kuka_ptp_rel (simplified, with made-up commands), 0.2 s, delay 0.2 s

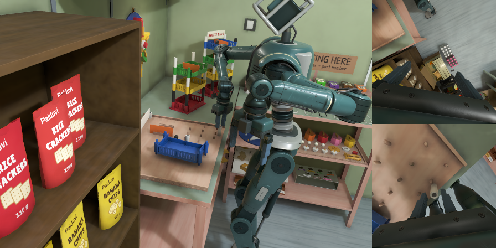R joints 80 29 -117 128 -117 71 140, 263 -89 891, -1 0 -100, -56 -83 0, 34. L joints 89 136 -77 119 -83 100 -143, 121 558 1113, 1 0 -100, -79 61 -1, 110. Torso joints 484. Base. Camera 143 1417 1580, 18 -89 -42, -97 -23 7

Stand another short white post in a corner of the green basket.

R: PTP_REL {A1 -0.64, A2 -0.07, A3 -0.30, A4 -0.60, A5 -0.69, A6 -0.33, A7 -0.12}
